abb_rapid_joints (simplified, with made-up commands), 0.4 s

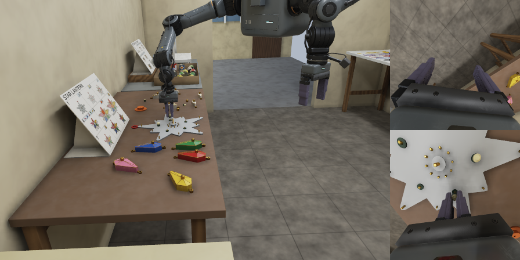R joints 71 37 -106 83 -61 -11 -101, 476 -243 40, 0 1 -100, 82 -57 0, 13. L joints -4 108 -17 129 -62 1 37, 300 450 244, 0 0 -100, 100 0 0, 94. Torso joints 665. Base. Camera 1183 987 545, -53 -75 -39, -81 59 -4
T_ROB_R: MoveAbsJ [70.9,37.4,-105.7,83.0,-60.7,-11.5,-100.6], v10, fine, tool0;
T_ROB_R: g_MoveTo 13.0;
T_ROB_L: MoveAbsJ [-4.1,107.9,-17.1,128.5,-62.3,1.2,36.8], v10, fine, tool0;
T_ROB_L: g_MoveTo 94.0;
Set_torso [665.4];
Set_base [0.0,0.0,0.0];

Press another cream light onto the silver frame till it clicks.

T_ROB_R: MoveAbsJ [70.0,36.7,-106.0,81.5,-59.6,-11.5,-101.4], v30, fine, tool0;
T_ROB_R: g_MoveTo 0.1;
Set_base [0.1,0.2,0.0];
